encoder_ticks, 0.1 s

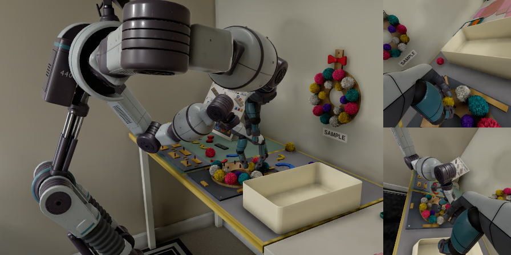R joints 65 104 -53 132 116 -45 -41, 439 -381 259, 0 0 -100, 50 86 0, 49, tips 21 23 153, 33 93 154, 9 93 154. L joints 53 6 -58 112 9 -91 35, 552 -212 69, 0 1 -100, -87 49 1, 19, tips 22 -38 153, 33 -77 154, 9 -77 154. Torso joints 480. Base. Camera -213 -1272 620, 42 86 -29, 89 -45 -5
2788,3235,1450,3548,3369,1534,1578,49,21,23,153,33,93,154,9,93,154,2649,2119,1386,3322,2152,1015,2446,19,22,-38,153,33,-77,154,9,-77,154,480,0,0,2048

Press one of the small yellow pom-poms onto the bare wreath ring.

2788,3235,1449,3547,3370,1534,1577,49,22,24,153,33,92,154,9,92,154,2644,2120,1384,3318,2150,1024,2446,5,23,-46,151,33,-73,153,9,-74,153,480,0,0,2048
